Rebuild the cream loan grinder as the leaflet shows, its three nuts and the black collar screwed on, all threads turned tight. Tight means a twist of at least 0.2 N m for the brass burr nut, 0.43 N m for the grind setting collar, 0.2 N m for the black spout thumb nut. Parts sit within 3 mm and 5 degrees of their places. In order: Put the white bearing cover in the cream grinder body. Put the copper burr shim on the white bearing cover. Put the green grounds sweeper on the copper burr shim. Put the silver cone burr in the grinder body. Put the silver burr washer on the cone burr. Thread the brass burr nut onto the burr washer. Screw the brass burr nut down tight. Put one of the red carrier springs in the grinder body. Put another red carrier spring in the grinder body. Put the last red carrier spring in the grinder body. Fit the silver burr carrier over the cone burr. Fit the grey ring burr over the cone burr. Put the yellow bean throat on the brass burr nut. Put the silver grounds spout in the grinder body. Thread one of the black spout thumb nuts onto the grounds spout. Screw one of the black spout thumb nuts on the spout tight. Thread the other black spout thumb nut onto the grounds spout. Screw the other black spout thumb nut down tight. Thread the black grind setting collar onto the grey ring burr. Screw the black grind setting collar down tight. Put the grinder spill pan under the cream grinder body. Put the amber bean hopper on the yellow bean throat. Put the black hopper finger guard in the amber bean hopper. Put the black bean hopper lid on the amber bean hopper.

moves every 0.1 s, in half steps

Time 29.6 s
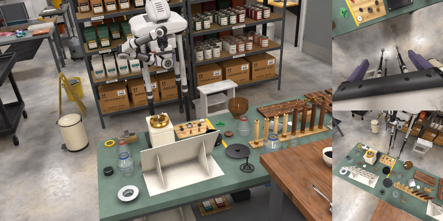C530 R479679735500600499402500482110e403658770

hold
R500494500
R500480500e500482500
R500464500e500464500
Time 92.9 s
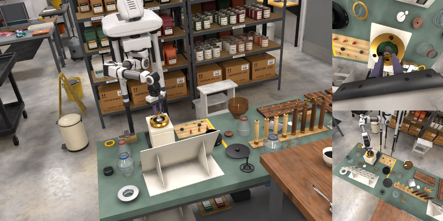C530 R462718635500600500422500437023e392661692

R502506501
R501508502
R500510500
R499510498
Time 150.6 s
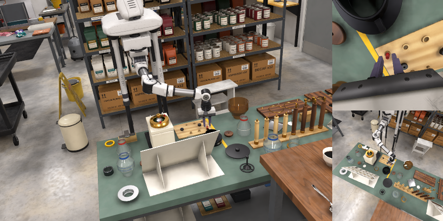C530 R538771669500600500400500495024e451693683

R500516500
R500512500
hold
hold
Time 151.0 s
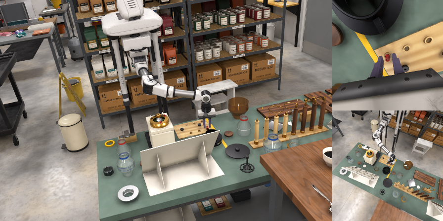C530 R538773669500600500400500495024e451694684

R500498500498500501476
hold
R501500502500500500500
hold
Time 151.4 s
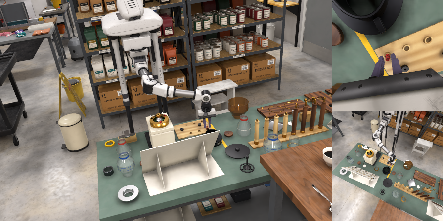C530 R538773669500600500400500495013e451694684

hold
hold
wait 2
R499488498
R499474498
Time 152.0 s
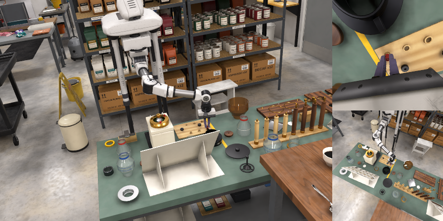C530 R538772669500600500400500495010e451694684

R491456497
R479442492
R457432482
R436432476
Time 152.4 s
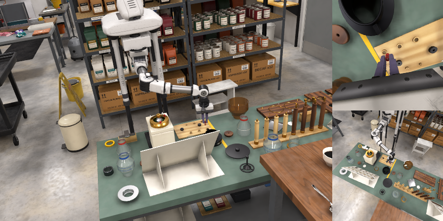C530 R533761668500600500400500495010e445687682

R422434472
R416434471
R415434469e420468499
R415436469e418474504
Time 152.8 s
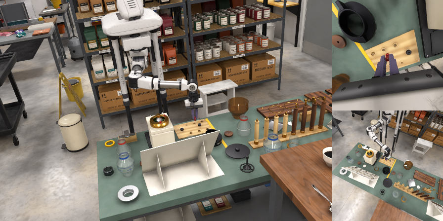C530 R516747662500600500400500495010e428679681

R415436468e425468508
R415436469e426466512
R413438470e427468516
R415434468
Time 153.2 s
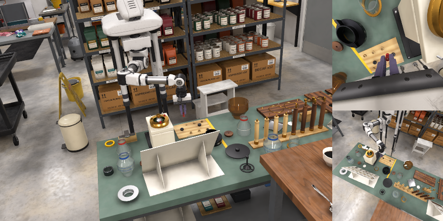C530 R498733655500600500400500495010e412673683

R413438470
R415436469
R415436469
R415436468
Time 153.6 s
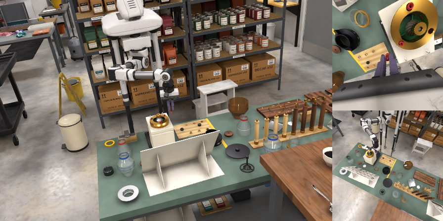C530 R480720649500600500400500495010e398666688

R413440468
R413448468
R415474469
R420506472
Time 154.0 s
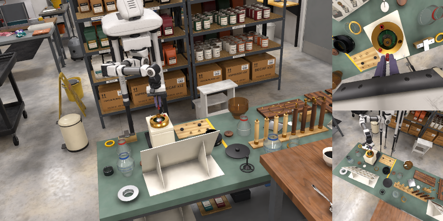C530 R462709642500600500400500495010e388662694

R437538478
R455554484500500500500
R477548492
R491530497
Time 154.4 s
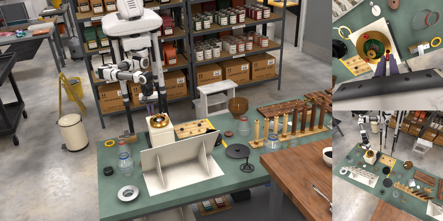C530 R451718638500600500400500495010e382667696

R498514499
R500504500
hold
hold
R500502500
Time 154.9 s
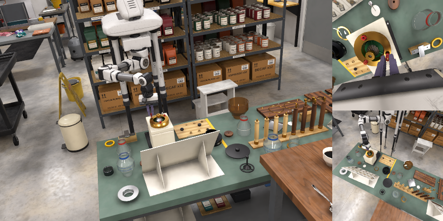C530 R451720638500600500400500495010e382668696

R500504500
R500510500
R502514499
R502520499
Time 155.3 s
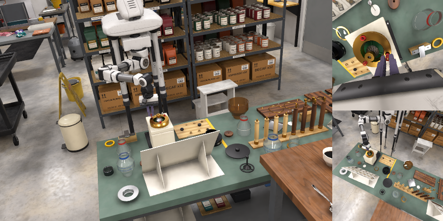C530 R451722638499600500400499495010e382669696

R500522500
R500520500
R500516500
R500512500
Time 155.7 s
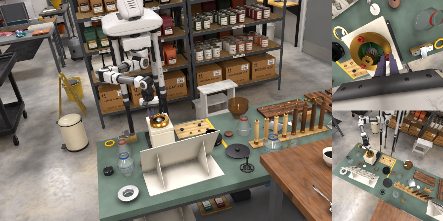C530 R451726638499600500400499495010e381671696

R500508500
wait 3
R500500500500500500510
hold
hold
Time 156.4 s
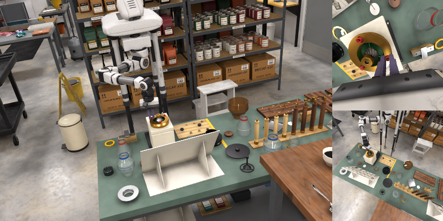C530 R451727638499600500400499495010e381671696

hold
hold
hold
R500494500
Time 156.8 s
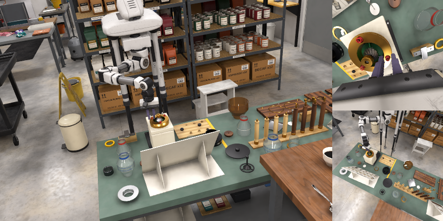C530 R451727638499600500400499495020e381671696

R500482500
R499466498500502500500
R496452493500506500500
R490456480500516500522
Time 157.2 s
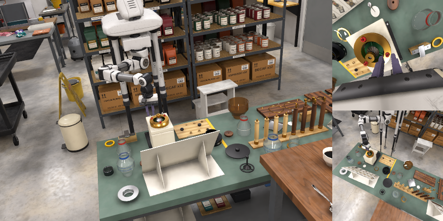C530 R451719637500600500400500499020e382668696

R479476460500530500500
R470504444500544500500
R462532432500552500500
R461550428500556500500
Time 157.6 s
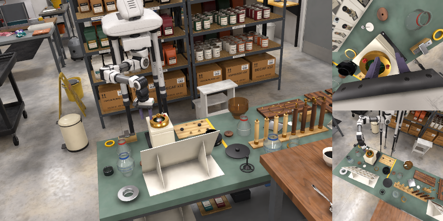C530 R444721625500600500405500531042e385668694

R461558426500558500500
R462560430498556501500
R463560434499552502500
R470550444499542502500
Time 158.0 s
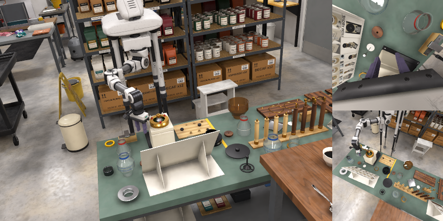C530 R436733611500600501424499565042e391674690

R479536460498530501500
R489522478498518501500
R495510491
hold
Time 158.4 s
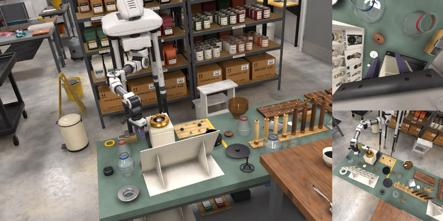C530 R434737606500600500432500573042e395677688

hold
hold
B505497500
B515491500
B526484500
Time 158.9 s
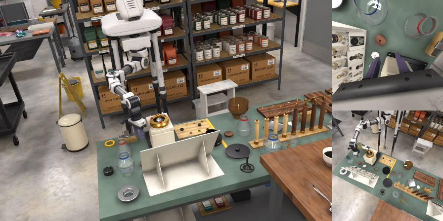C530 R433737603500600500432500573042e394677685

B536477500
B544472500
B550469500
B553466499
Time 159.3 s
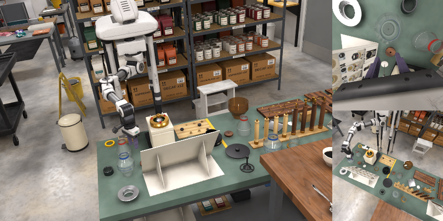C530 R425737581500600500432500573042e387677666

B555465499
B555465500
B553467500
B548470500
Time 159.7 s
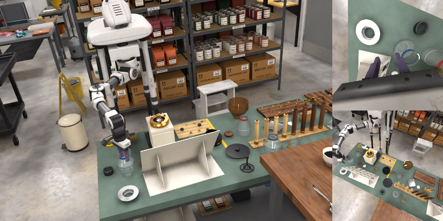C530 R416737555500600500432500573042e378677640

B541474499
B533479500
B523485500
B512492500
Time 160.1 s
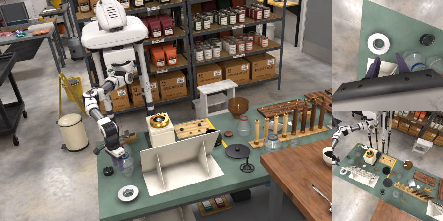C530 R410738541500600500432500573042e372677624

R501496502
hold
hold
hold
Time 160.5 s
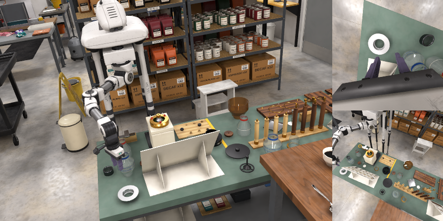C530 R410737541500600500432500573042e371677623

hold
hold
hold
R500518500
R499542498
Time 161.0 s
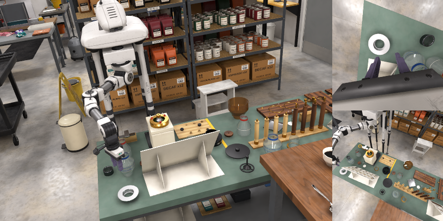C530 R410738541500600500432500573042e371678623

R499574498
R501598498
R501610498
R499602496
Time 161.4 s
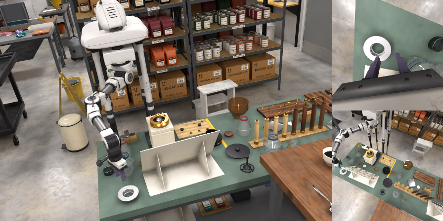C530 R410757540500600500432500573042e373687622

R499574498
R499544498
R500520500
hold
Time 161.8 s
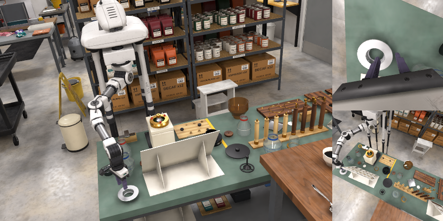C530 R410768540500600500432500573042e375693622

hold
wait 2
R500504500
R500512500
R500520500
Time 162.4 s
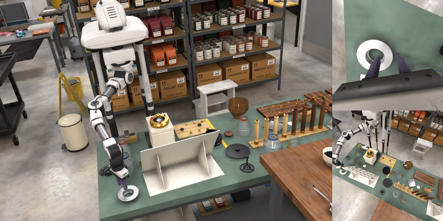C530 R410769540500600500432500573042e376694622

R498524501
R498524499
R499522498
R500516500
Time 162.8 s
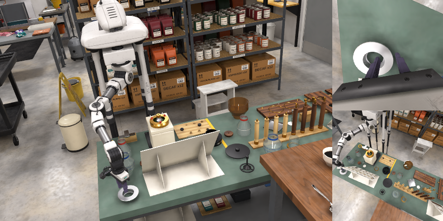C530 R409774540500600500432500573042e377696622

R500510500
R500504500
hold
R500502500500500500460
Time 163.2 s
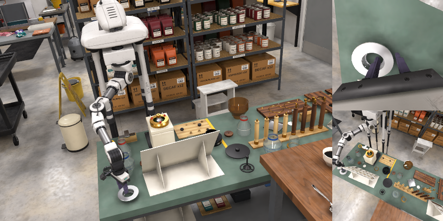C530 R409776540500600500432500573042e377697622

R500500500500500500460
R500500500500500500460
R500500500500500500460
R500500500
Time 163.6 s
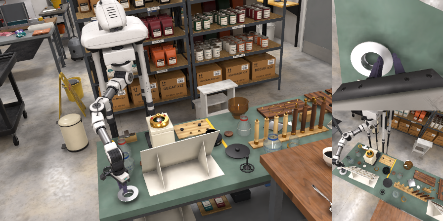C530 R409776540500600500432500573028e377697622

hold
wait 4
R500490500
R501476502
R504452505500498500500
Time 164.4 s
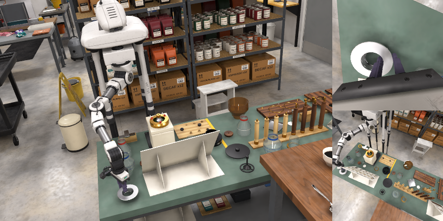C530 R410773540500600500432500573028e377696622

R506432513499496498500
R509412522499494498500
R514404531500494500500
R517400536500492500500
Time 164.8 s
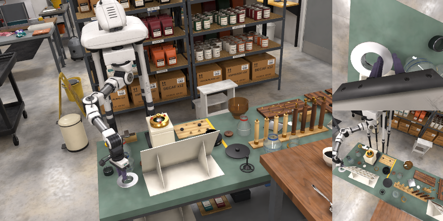C530 R412754545500600499429500570028e369686624

R518398538502490499500
R516398539502490499500
R516396539500492500500
R516398539500492500500
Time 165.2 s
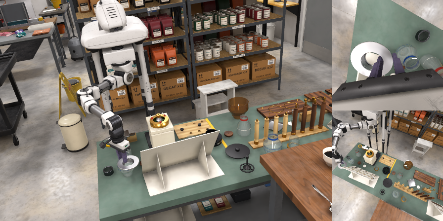C530 R416733554499600499424500565027e363675627

R518396538501490498500
R518398538501490498500
R519400540502490499500
R523412547500490500500
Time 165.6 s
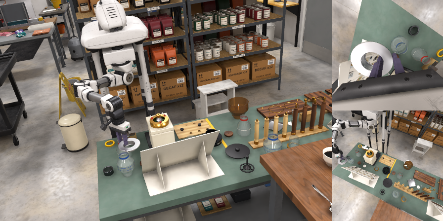C530 R419712563500600500419500559027e360664630

R528428558500488500500
R533454574500482500500
R537478587502480499500
R544496595501478498500
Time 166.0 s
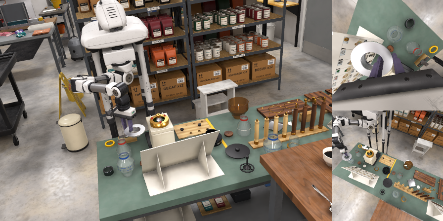C530 R427704579500600500413500548027e357657635

R544502597501476498500
R545504599502476499500
R546504601500478500500
R548504600499476498500
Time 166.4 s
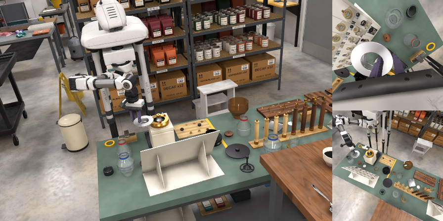C530 R436705600499600499406500533027e354656637

R548504600501476498500
R548504600502476499500
R545504599502476499500
R544506597502478499500
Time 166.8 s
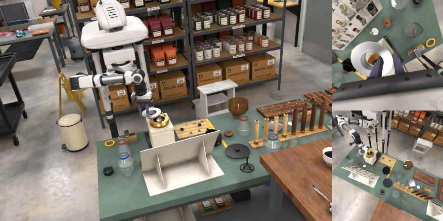C530 R446707621499600500401499516027e356655636

R543508591501480498500
R536518575499482498500
R525528553502486499500
R515528529
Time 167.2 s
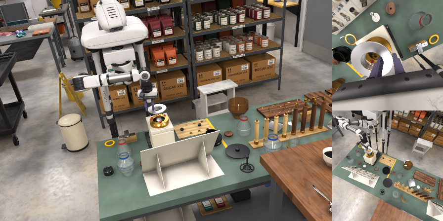C530 R452711635499600500400499504027e361655632

R505522511
R501512502499500498500
hold
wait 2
R500502500
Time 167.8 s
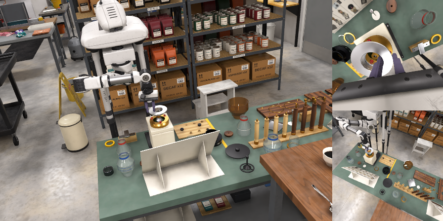C530 R452714636500600500400500504027e362657632

R500506500
R500512500
R499516498
R499520498
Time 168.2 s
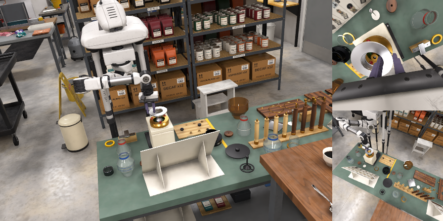C530 R452716636500600500400500504027e362658631

R500524500
R500528500
R500528500
R501524502
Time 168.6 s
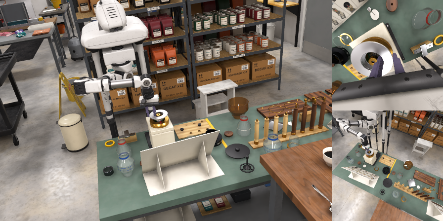C530 R452722635500600500400500504027e362660631

R501518502
R498514501
R500512500
R500510500
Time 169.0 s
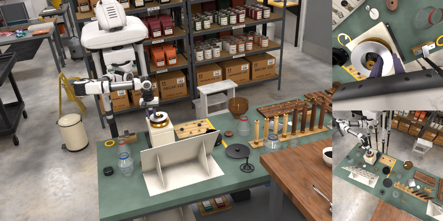C530 R452726636500600500400500504028e361662630

R502506499
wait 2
R500502500500500500510
R500502500500500500506
hold
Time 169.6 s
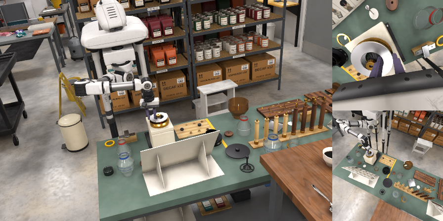C530 R452726635499600500400499504028e362662630

hold
hold
hold
R502492499
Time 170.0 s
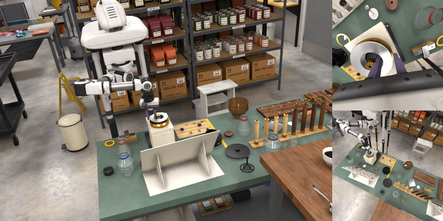C530 R452726635499600500400499504033e362662630

R502478499
R500452500
R498426499500502500500
R487424491500512500536
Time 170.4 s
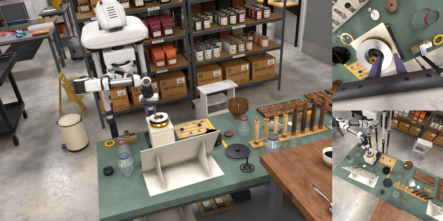C530 R452717635500600500400500505034e361658631

R471446480500528500500
R452480465500546500500
R435516451500562500500
R425538446500574500500
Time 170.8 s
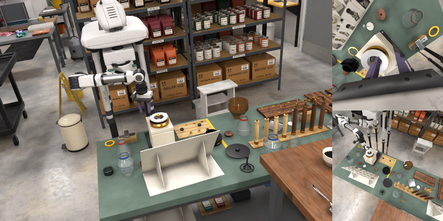C530 R443712629500600500406500535049e352655639

R422546442500578500500
R420548443501578502500
R420550443501578502500
R420550443498578501500
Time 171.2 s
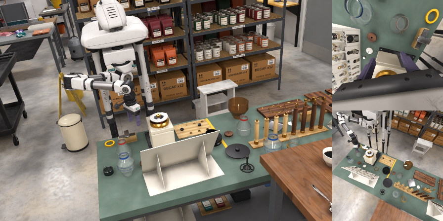C530 R426722616500600501441499581070e341658649

R422548442498576501500
R422548442500576500500
R421548441501578502500
R419550441499578502500
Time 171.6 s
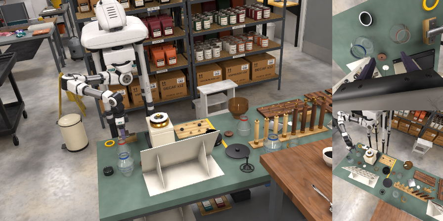C530 R409732604500600500494500600070e335661655

R422552444499576502500
R425554446500574500500
R425558446500572500500
R430566450498566501500
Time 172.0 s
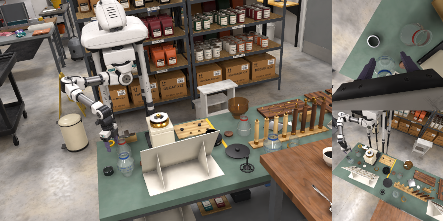C530 R392743592500600501547499588070e333666657

R443572457499558502500
R459576469499542502500
R478580482500524500500
R491570492500510500500
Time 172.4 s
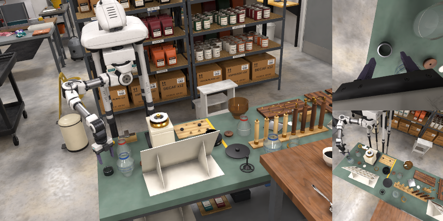C530 R382759585500600500573499569070e333675656

R499552498e501536496
R502530501e498524501
R501512502e499508502
hold
